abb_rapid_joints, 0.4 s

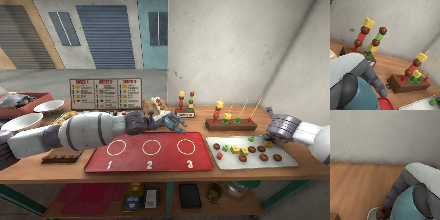R joints 110 69 -92 110 36 -89 147, 763 -497 32, 50 0 -87, 0 -100 0, 13, tips 22 35 153, 23 83 155, 8 54 93. L joints 94 56 -78 120 49 -22 100, 680 -5 106, -7 -89 -44, -100 6 3, 16, tips 21 -32 153, 23 -83 155, 8 -54 92. Torso joints 379. Base. Head 10 34. Camera 241 15 508, 82 14 -56, 17 -98 0
T_ROB_R: MoveAbsJ [109.7,68.5,-91.8,109.6,35.9,-88.8,147.0], vmax, fine, tool0;
T_ROB_R: g_MoveTo 12.9;
T_ROB_R: Set_thumb [21.6,35.1,153.4];
T_ROB_R: Set_index [22.8,82.8,154.8];
T_ROB_R: Set_middle [8.4,54.1,92.5];
T_ROB_L: MoveAbsJ [94.1,55.9,-77.7,120.5,48.6,-22.1,99.7], vmax, fine, tool0;
T_ROB_L: g_MoveTo 15.9;
T_ROB_L: Set_thumb [21.2,-32.4,153.4];
T_ROB_L: Set_index [22.6,-83.3,155.3];
T_ROB_L: Set_middle [8.1,-54.0,92.2];
Set_torso [378.9];
Set_base [0.0,0.0,0.0];
Set_head [9.9,33.9];

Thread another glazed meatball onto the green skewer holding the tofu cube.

T_ROB_R: MoveAbsJ [110.9,68.7,-90.3,110.6,37.2,-90.4,145.3], vmax, fine, tool0;
T_ROB_R: g_MoveTo 0.0;
T_ROB_R: Set_thumb [22.3,45.9,151.2];
T_ROB_R: Set_index [24.1,71.8,152.6];
T_ROB_R: Set_middle [8.4,54.0,86.7];
T_ROB_L: g_MoveTo 16.0;
T_ROB_L: Set_thumb [21.4,-32.5,153.4];
T_ROB_L: Set_index [22.9,-82.5,155.2];
T_ROB_L: Set_middle [8.5,-54.1,91.9];
Set_base [-0.2,0.1,0.0];
